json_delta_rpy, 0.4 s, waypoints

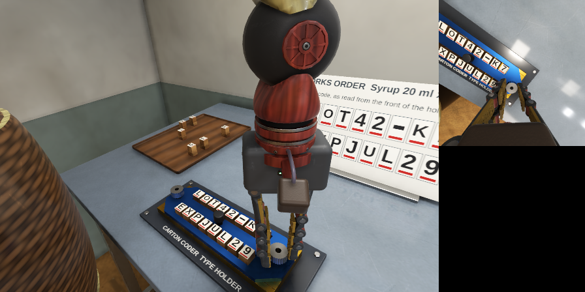R 216 -431 65, 0 0 -100, 24 -97 0, 26. Base. Camera -24 -451 370, 81 33 -49, 32 -94 -9

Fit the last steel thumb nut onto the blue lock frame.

{"arm": {"position": {"x": 0.4, "y": 0.2, "z": -1.2}, "rotation": {"roll": -0.1, "pitch": 0.2, "yaw": -51.8}, "grip": 0.00}, "base": {"forward": 0.6, "left": -0.3, "turn_left": 0.0}}
